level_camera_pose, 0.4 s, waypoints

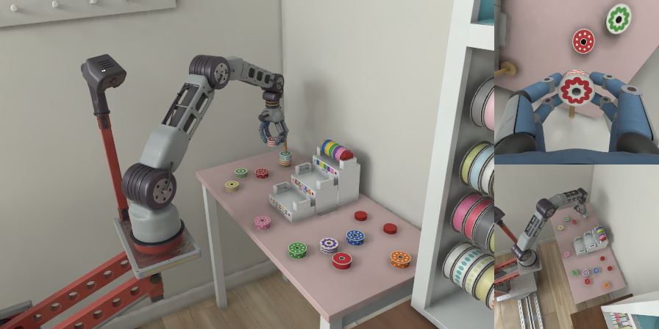R 70 705 1681, -1 100 -1, -79 0 61, 39, tips 18 -28 145, 18 27 145, -18 27 146, -18 -28 146. Base. Camera 856, -3 44 90, 100 6 0
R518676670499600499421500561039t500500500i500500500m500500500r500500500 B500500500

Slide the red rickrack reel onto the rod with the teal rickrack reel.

R530671682500600500427500568024t500512497i500483495m500483495r500518495
